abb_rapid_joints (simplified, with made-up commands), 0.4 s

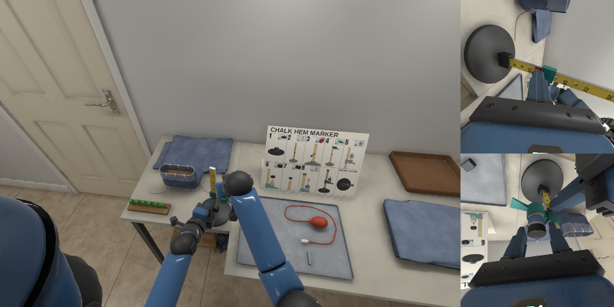R joints -41 24 88 -1 -81 8, 539 182 991, 40 33 -85, -56 82 5, 46. L joints 4 -21 109 15 -20 -107, 511 228 929, 93 -2 -36, 36 -3 93, 0. Torso joints 745. Base. Camera 107 24 1671, 66 21 -72, 30 -95 0
T_ROB_R: MoveAbsJ [-41.3,24.4,88.2,-1.2,-81.2,7.6], v10, fine, tool0;
T_ROB_R: g_MoveTo 45.7;
T_ROB_L: MoveAbsJ [4.4,-20.7,109.0,15.0,-20.3,-107.4], v10, fine, tool0;
T_ROB_L: g_MoveTo 0.0;
Set_torso [744.6];
Set_base [0.0,0.0,0.0];

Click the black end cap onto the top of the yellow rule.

T_ROB_R: MoveAbsJ [-41.0,22.5,96.0,-2.0,-87.1,9.0], v80, fine, tool0;
T_ROB_L: MoveAbsJ [4.3,-20.7,109.0,15.0,-20.2,-107.4], v10, fine, tool0;
Set_base [0.2,0.2,0.0];
